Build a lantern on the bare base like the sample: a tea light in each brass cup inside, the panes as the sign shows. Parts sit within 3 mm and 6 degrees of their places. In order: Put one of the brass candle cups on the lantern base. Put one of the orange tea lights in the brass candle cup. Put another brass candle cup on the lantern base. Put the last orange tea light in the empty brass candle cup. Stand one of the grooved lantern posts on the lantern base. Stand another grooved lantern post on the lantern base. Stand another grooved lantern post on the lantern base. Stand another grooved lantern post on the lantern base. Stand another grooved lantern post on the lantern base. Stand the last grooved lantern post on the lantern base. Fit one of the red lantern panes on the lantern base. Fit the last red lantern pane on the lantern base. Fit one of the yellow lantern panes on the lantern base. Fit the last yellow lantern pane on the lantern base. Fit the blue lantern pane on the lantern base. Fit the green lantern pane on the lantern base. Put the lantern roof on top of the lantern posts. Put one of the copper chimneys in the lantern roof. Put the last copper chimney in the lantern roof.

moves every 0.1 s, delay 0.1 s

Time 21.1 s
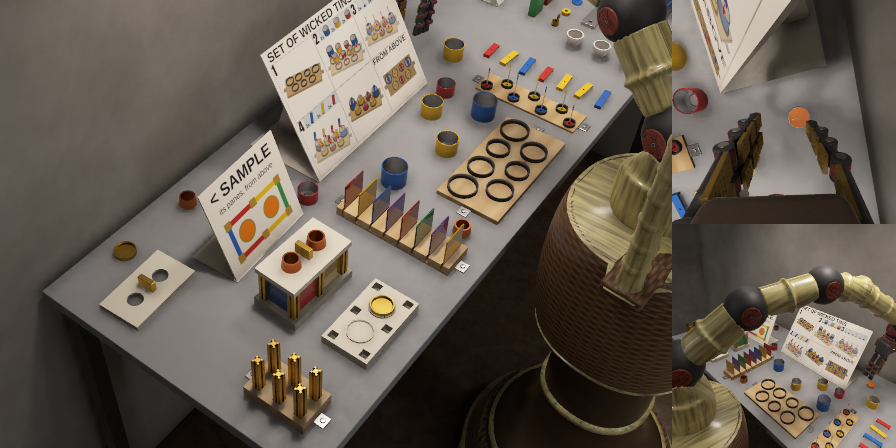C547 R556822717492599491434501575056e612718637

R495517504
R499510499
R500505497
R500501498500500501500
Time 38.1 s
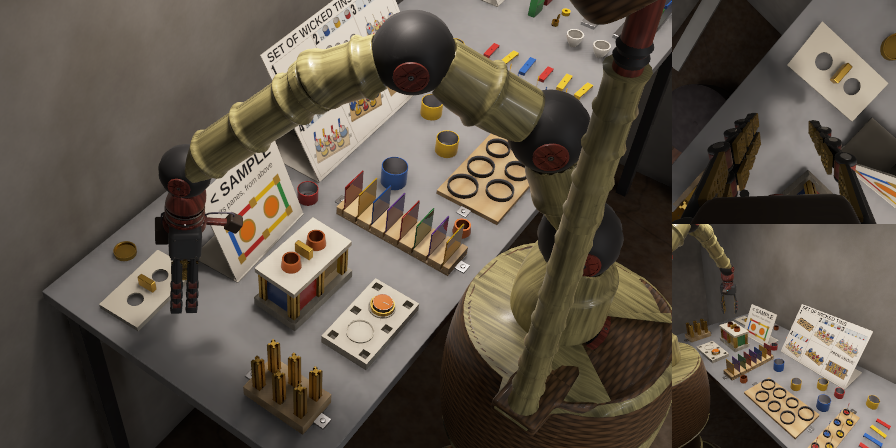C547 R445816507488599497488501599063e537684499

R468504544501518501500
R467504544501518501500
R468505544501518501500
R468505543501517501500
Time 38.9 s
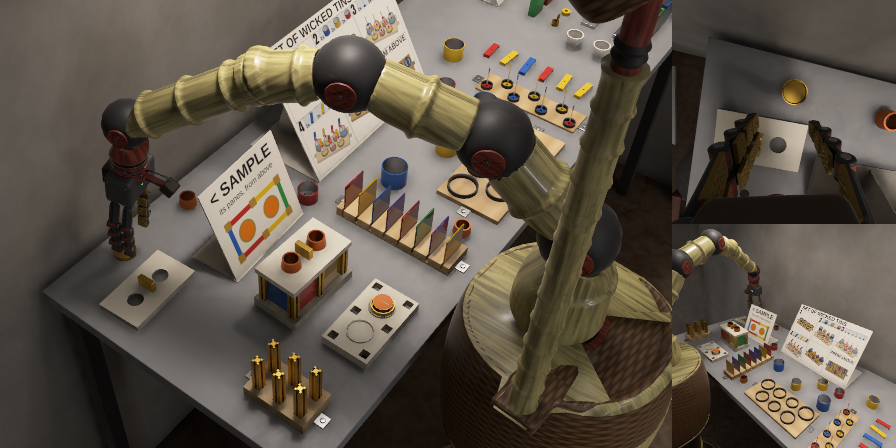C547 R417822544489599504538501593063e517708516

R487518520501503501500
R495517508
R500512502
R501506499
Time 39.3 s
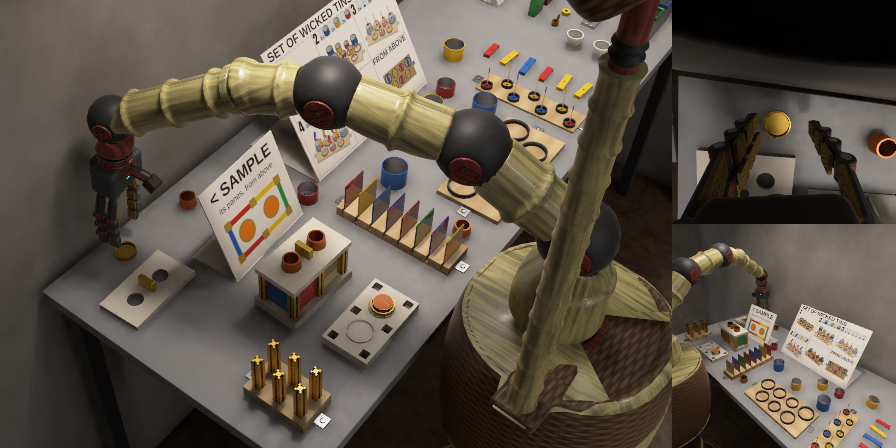C547 R410829554490599505544500590063e511720521

R502503499
hold
hold
hold
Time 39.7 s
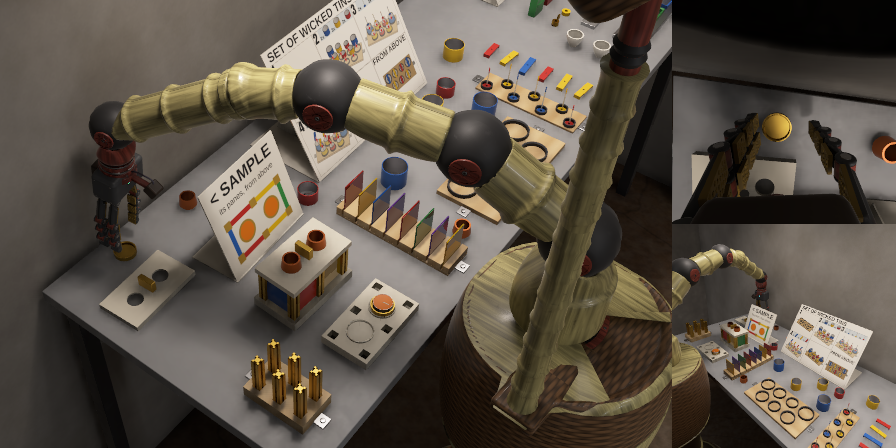C547 R410831554489599505544500590063e511721521

hold
hold
R502498499
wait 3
R503500497
R503502493
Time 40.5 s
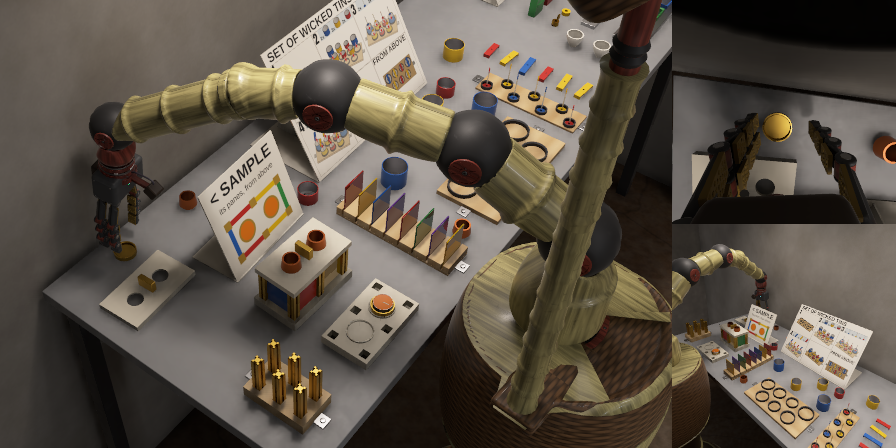C547 R410832553489599505544500590063e511721521

R503508491
R503512492
R503514495
R502511498
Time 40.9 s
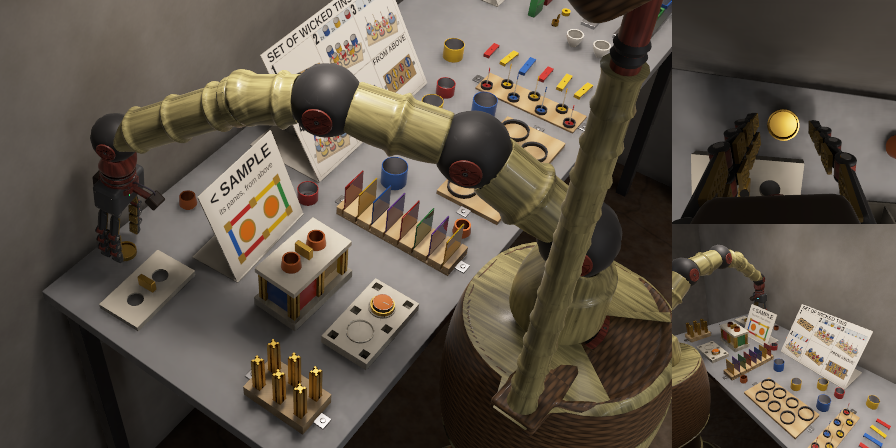C547 R411836550489599506544500590063e511722520

R502507500
R502503500
hold
R501498500
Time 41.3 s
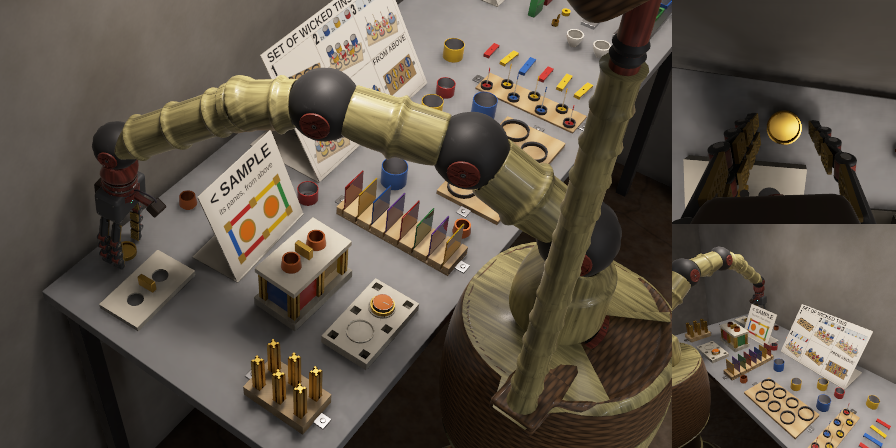C547 R411840550489599505544500590063e510724520

R501498500
hold
R502498500500501500470
hold
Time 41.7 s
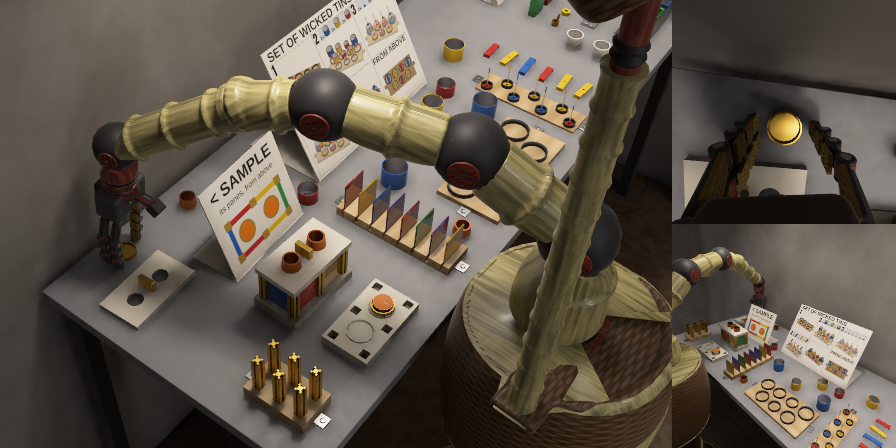C547 R411840550489599505544500590063e510724520

R502498500500500500500
hold
hold
hold
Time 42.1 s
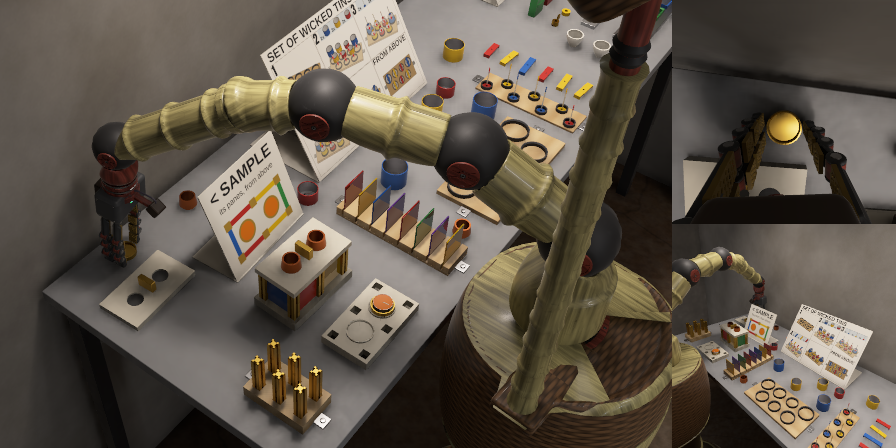C547 R411840550489599505544500590045e510725520

hold
hold
hold
hold
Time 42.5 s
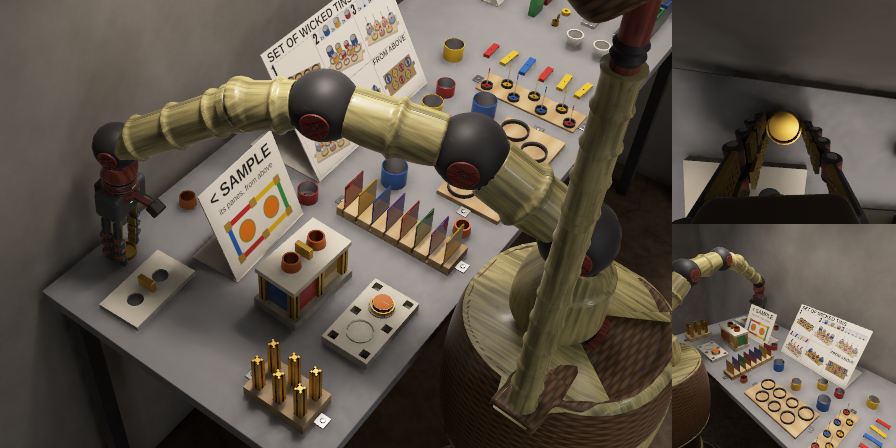C547 R411840550489599505544500590043e510725520

R501496500
R501493500
R502487500
R502476500
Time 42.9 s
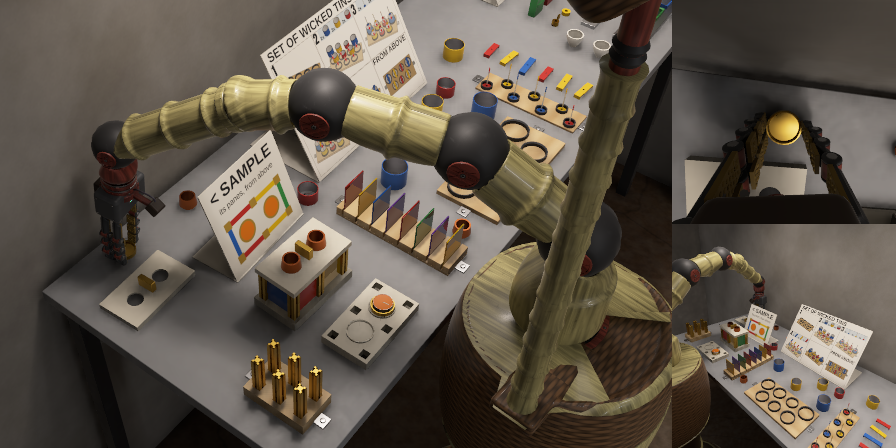C547 R411839550489599505544500590043e510724520

R503466498
R508459492
R516458484500499500500
R528464474500497500500
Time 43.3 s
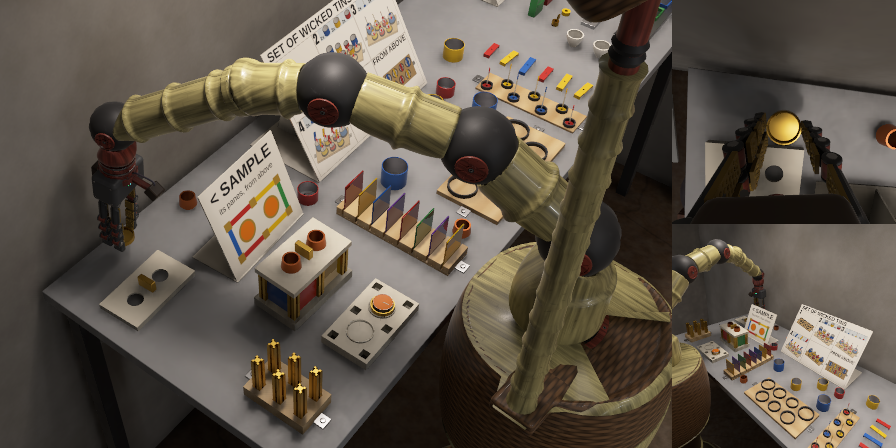C547 R412825548489599506544500590043e513716518

R538474466500496499500
R544481464500495499500
R546483465500493499500
R548484467499493499500
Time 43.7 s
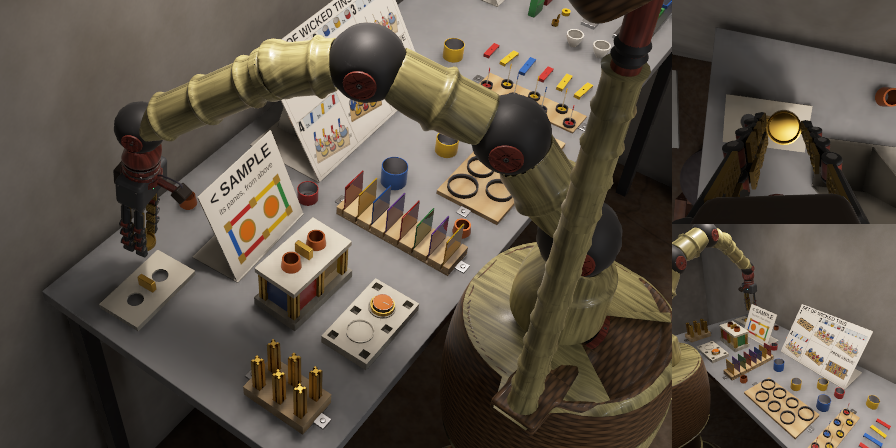C547 R427815534488599506539499592043e524697511

R549484468499493499500
R550485470499493499500
R551486472499493499500
R553487473499493499500
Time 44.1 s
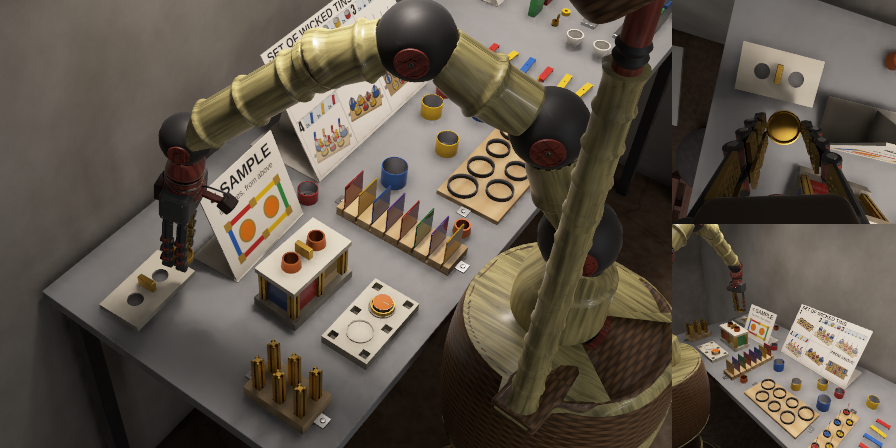C547 R447810521487599504529500596043e539682504

R554488475500493499500
R555489477500493498500
R555490479500493498500
R556492480499493499500
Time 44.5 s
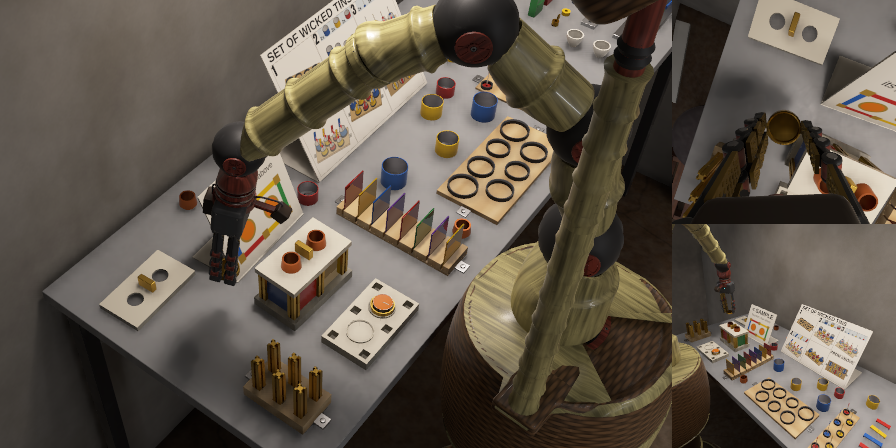C547 R469806510487599503519499598043e556672498

R557494482499493499500
R558496484499493499500
R558497487500493499500
R559502489500493499500
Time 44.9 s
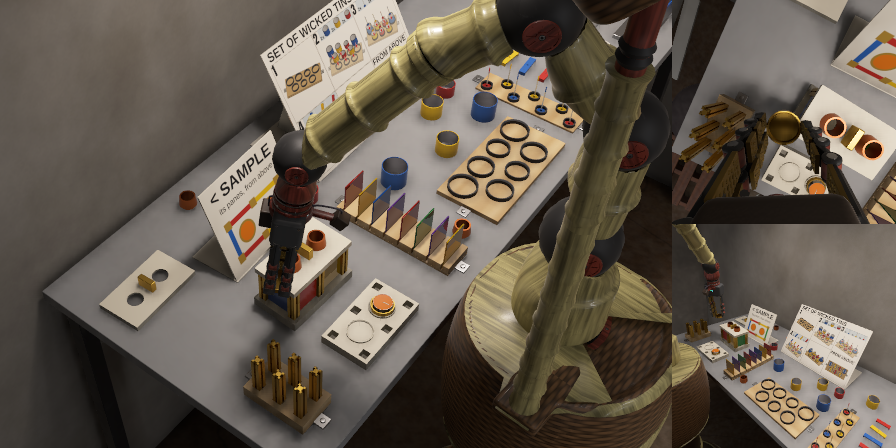C547 R492804503486599501509500600043e575664494

R558507491499492499500
R556515493499493499500
R553523496500493499500
R542533498500495499500
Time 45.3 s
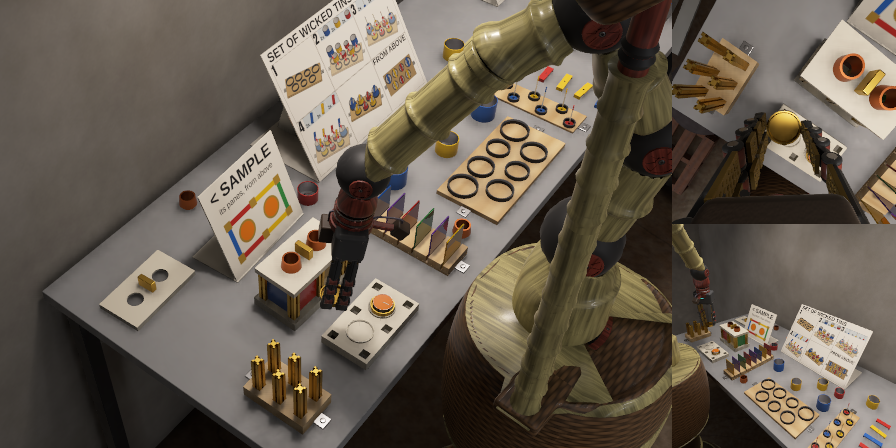C547 R515809499487599500499500600043e591661493

R530540499500496499500
R516540500
R507534501
R503523501
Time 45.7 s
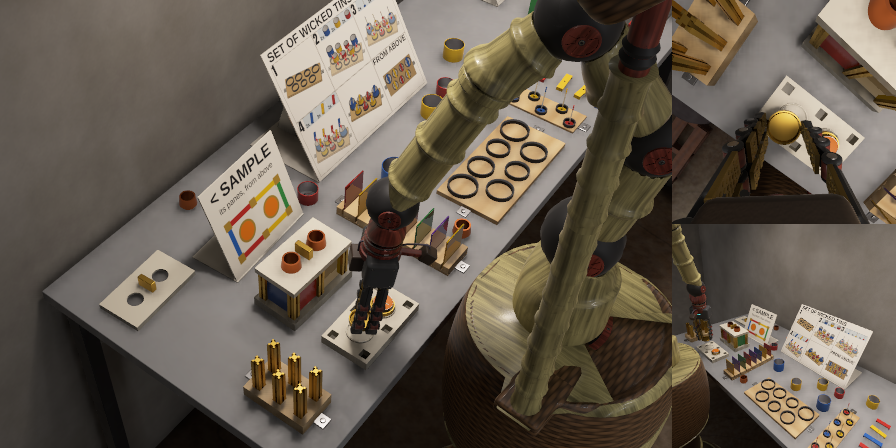C547 R525825498488599499494500600043e586665493

R503513500
R503505500
R502502500
hold
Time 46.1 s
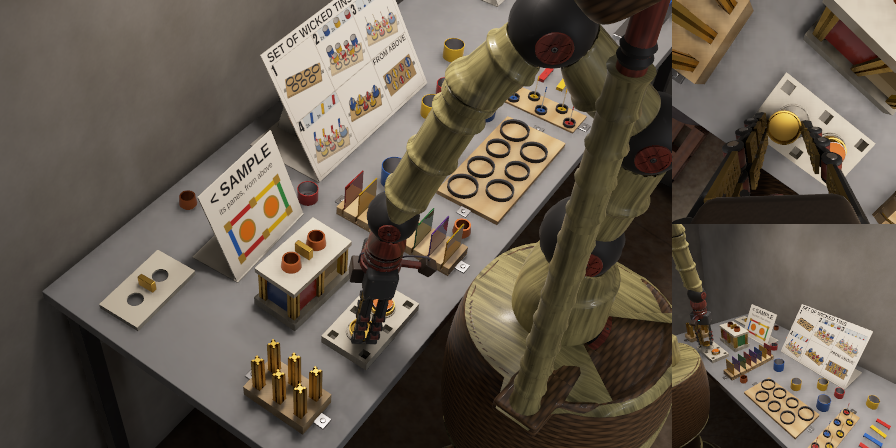C547 R526831499487599499494500600043e579668494

hold
hold
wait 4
R501499501
hold
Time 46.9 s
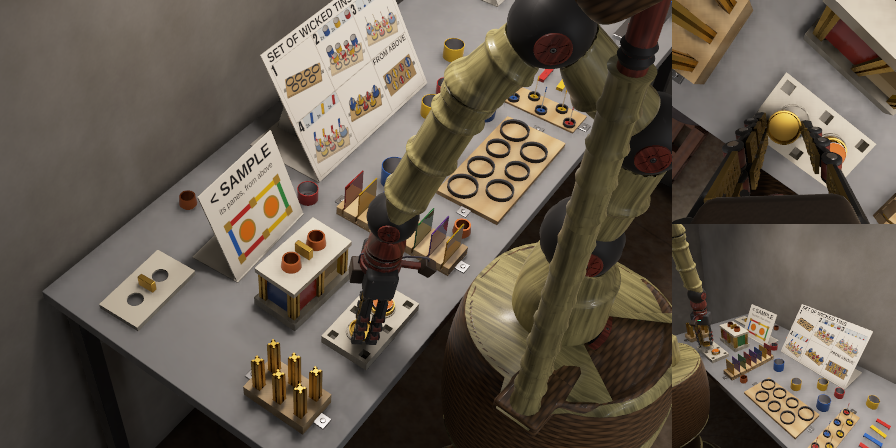C547 R526831499487599499494500600043e579669494

hold
hold
R501499503
R500500506
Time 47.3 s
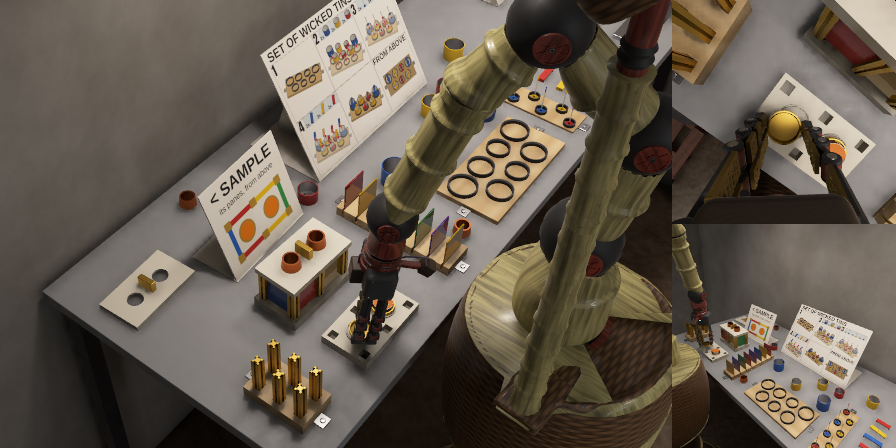C547 R526832499487599499494500600043e578669494

R500501507
R500500505500499501500
R500499503
hold
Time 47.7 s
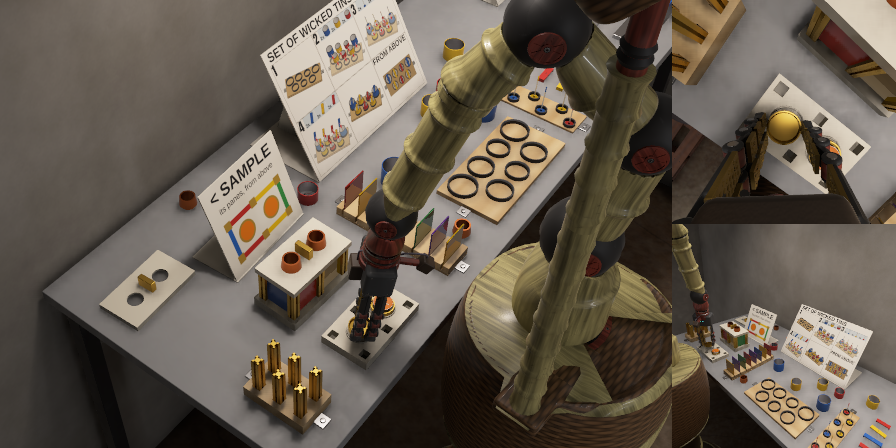C547 R525832501487599499493500600043e578669495

hold
hold
R502499500
R502501501
R502502501
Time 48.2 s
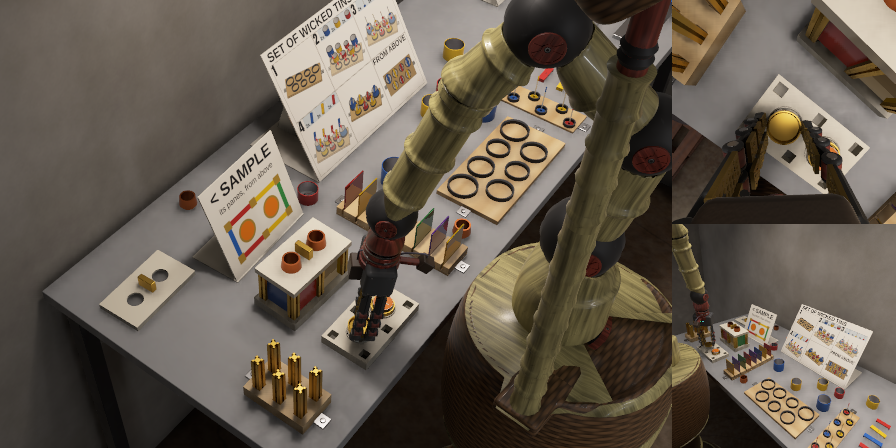C547 R525832501487599499493500600043e578670495

R501503500
R501503500
R502504500
R502503500
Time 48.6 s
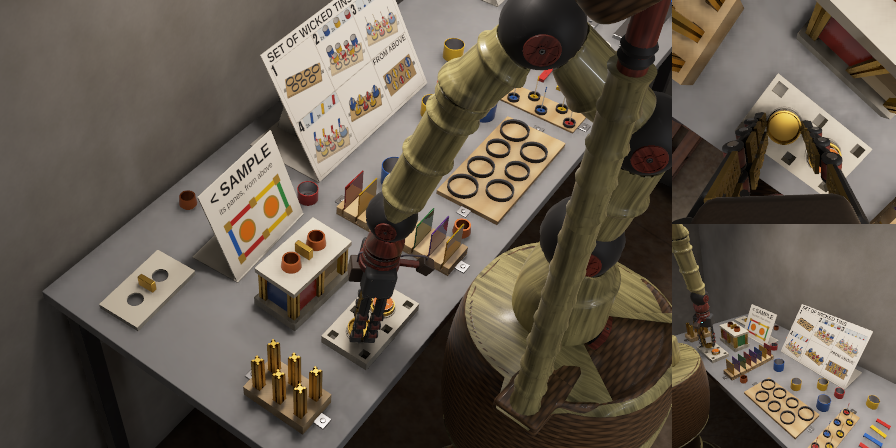C547 R525834502487599499493500600043e576671496

R502502500
hold
hold
R501500500500500500513
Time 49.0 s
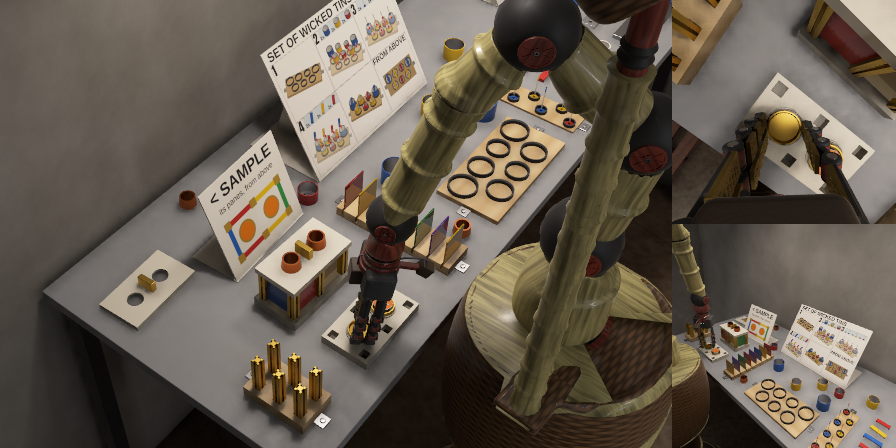C547 R525836502487599499493500600043e575671496

hold
hold
hold
hold
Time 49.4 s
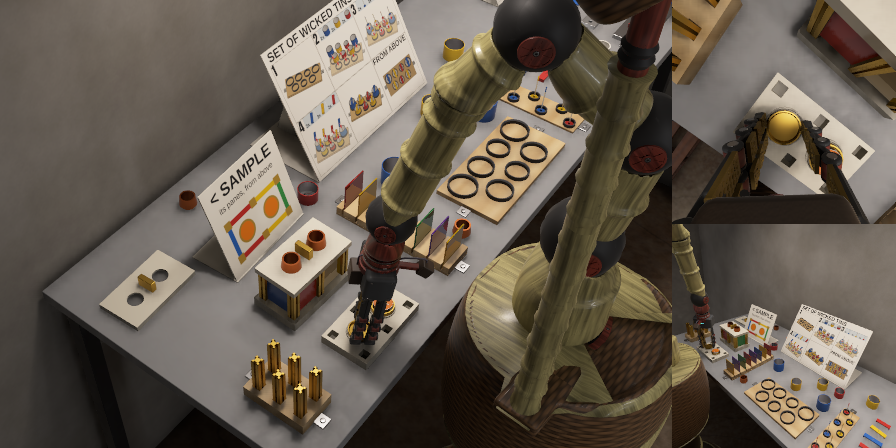C547 R525836502487599499493500600043e575671496

hold
hold
hold
R502497500
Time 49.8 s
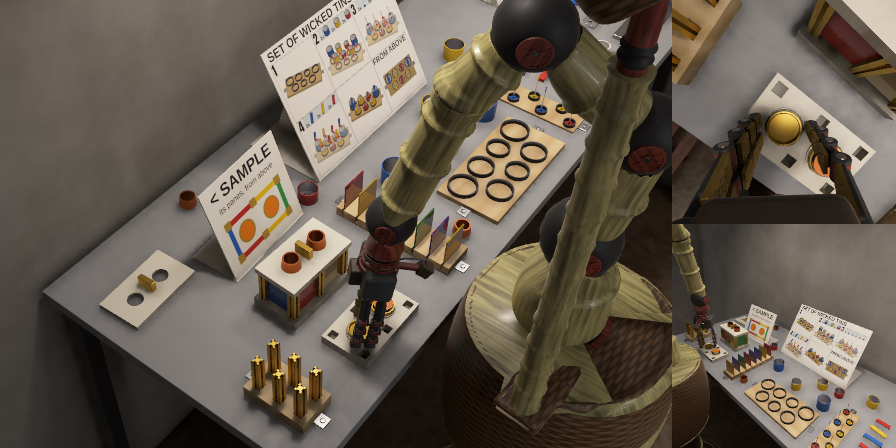C547 R525836502487599499493500600056e575672496

R502492500
R501484500
R501471501
R500460503500501500500
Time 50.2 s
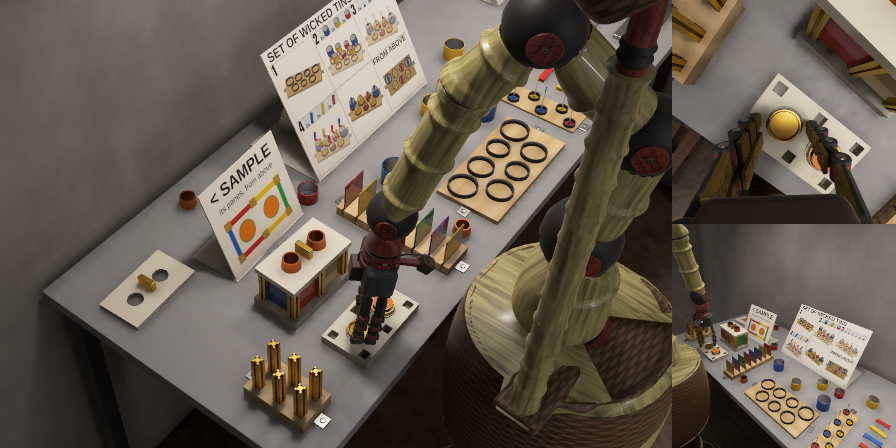C547 R525832501487599499493500600056e577670496

R499453512500504500500
R498453523500507500500
R496457534500512499500
R494462540500517499500
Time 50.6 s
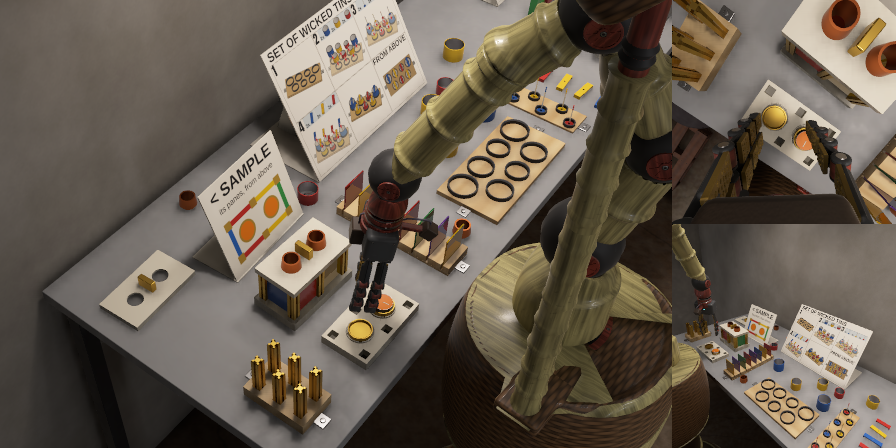C547 R525813508486599500500500600056e593662494

R491468543500519499500
R490471544501520499500
R489474545501520499500
R487475546501520500500
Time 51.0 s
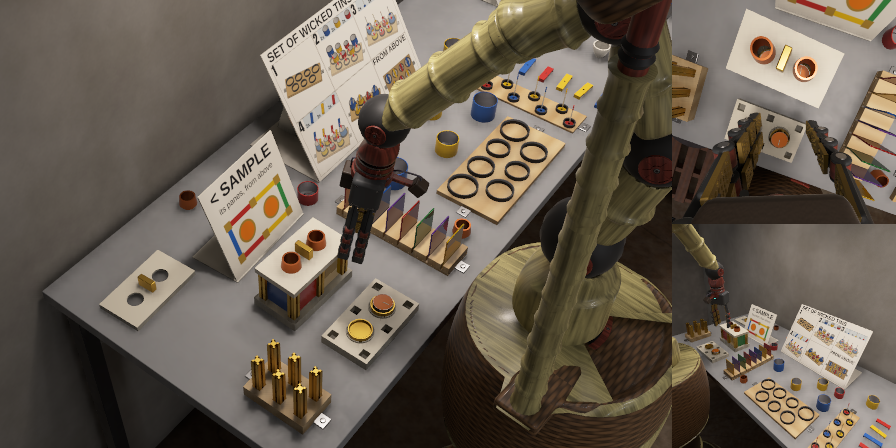C547 R521801525487599502527501596056e598659495

R485478547501520500500
R483481547502520499500
R481483547501520499500
R479485547501520500500
